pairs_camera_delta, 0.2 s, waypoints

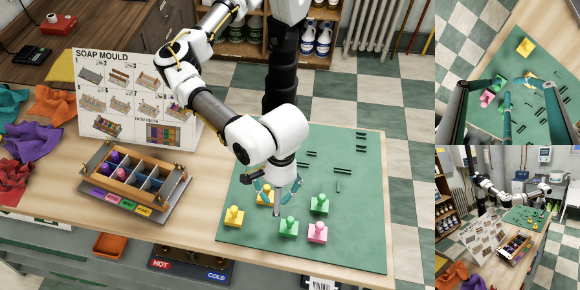R 146 151 906, 7 63 77, 11 -78 62, 32, tips 0 -22 199, 19 12 199, -19 11 199. Base. Camera 914, -6 -64 -76

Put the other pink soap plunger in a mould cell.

position x=+72 y=+15 z=-18 rotation rx=-0.4 ry=-0.4 rz=+0.5 thumb thumb_x=+0 thumb_y=+1 thumb_z=+0 index index_x=+0 index_y=+0 index_z=+0 middle middle_x=+0 middle_y=+0 middle_z=+0 | base forward=+0 left=+0 turn_left=+0.0
